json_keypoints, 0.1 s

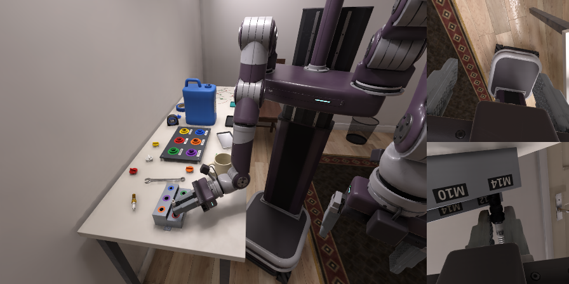R 554 -206 74, 80 -55 -25, 57 82 0, 17. L 510 222 249, 0 0 -100, 0 -100 0, 94. Base. Camera 796 121 589, -67 -49 -56, -58 82 -2
{"right": {"points": [458.6, -139.8, 104.4, 543.7, -221.0, 74.1, 564.7, -190.4, 74.0]}, "left": {"points": [510.3, 222.0, 369.4, 510.1, 164.9, 249.4, 510.1, 278.9, 249.4]}, "base": [0.0, 0.0, 0.000]}

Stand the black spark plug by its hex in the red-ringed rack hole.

{"right": {"points": [458.5, -139.8, 99.5, 548.4, -213.9, 69.1, 559.9, -197.2, 69.1]}, "left": {"points": [510.1, 222.0, 369.3, 510.0, 165.0, 249.3, 510.0, 279.0, 249.3]}, "base": [0.0, 0.1, 0.000]}
